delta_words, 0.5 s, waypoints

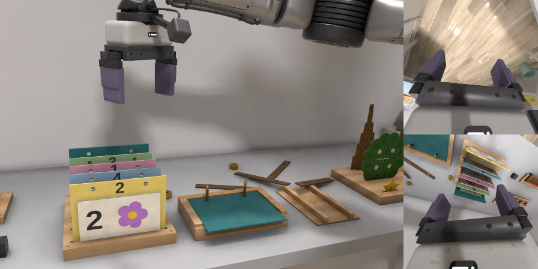R -93 95 558, 0 100 0, -64 0 -77, 94. L -213 12 113, 0 100 0, 63 0 77, 94. Base. Camera 343, 1 28 96, 100 -4 0

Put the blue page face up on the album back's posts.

R right 1 down 1 tipaway 0 L right 1 down 1 tipaway 0 B522487554
